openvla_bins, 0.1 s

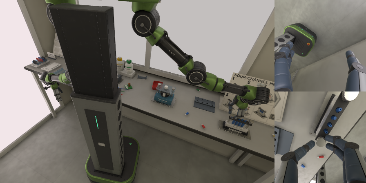R 624 151 950, -4 78 63, 12 62 -77, 25, tips 0 -22 145, 12 21 146, -12 21 147. L -716 37 1350, 19 81 55, -31 -48 82, 126, tips 0 75 145, 12 -74 147, -12 -74 147. Base. Camera 1663, 4 -78 -63

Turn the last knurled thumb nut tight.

128 128 128 128 128 128 53 128 128 128 128 128 128 128 128 128 128 128 128 128 128 128 255 128 128 128 128 128 128 128 128 128 128 128 128
